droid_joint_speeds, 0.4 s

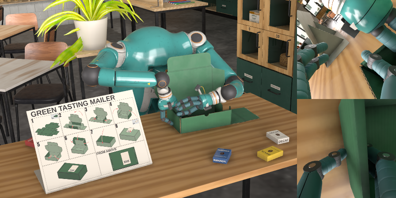R joints 100 65 -74 113 100 -71 -11, 435 -100 805, -14 27 -95, 21 95 24, 6, tips 0 -7 145, 12 15 147, -12 16 146. L joints 76 29 -33 80 114 -62 -22, 526 -108 895, -18 -96 -22, -63 29 -72, 59, tips 0 36 145, 12 -41 147, -12 -40 147. Torso joints 375. Base. Camera 2121 -964 1608, -86 38 -34, 42 90 -5

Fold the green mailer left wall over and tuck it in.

[0.00, 0.00, 0.00, -0.01, 0.00, 0.00, 0.00, 1.00, 0.000, 0.000, 0.000, 0.000, 0.000, 0.000, 0.000, 0.000, 0.000, 0.00, -0.02, 0.00, -0.04, 0.00, -0.01, -0.04, 0.29, 0.000, 0.010, -0.004, 0.000, 0.000, 0.000, 0.000, 0.000, 0.000, 0.000, 0.000, 0.000, 0.000]
